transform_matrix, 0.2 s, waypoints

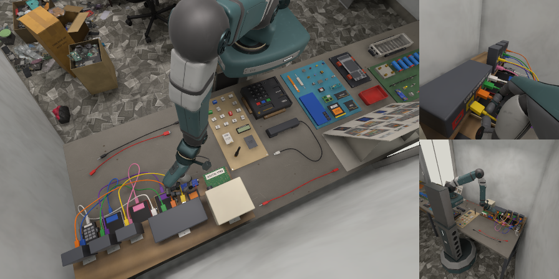R 391 -383 908, 53 2 -85, 3 -100 0, 2, tips 18 30 107, 19 53 108, 7 43 74. Base. Camera 520 -355 1690, -33 18 -93, 40 92 3
matrix: 0.849 0.032 0.527 0.391 0.025 -0.999 0.020 -0.383 0.528 -0.004 -0.849 0.908; gripper: 0.002; thumb: 0.018 0.030 0.107; index: 0.019 0.053 0.108; middle: 0.007 0.043 0.074
base: 0.000 0.000 0.000

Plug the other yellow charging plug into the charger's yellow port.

matrix: 0.850 0.030 0.526 0.391 0.024 -1.000 0.019 -0.382 0.527 -0.003 -0.850 0.908; gripper: 0.000; thumb: 0.019 0.045 0.100; index: 0.021 0.043 0.100; middle: 0.007 0.043 0.071
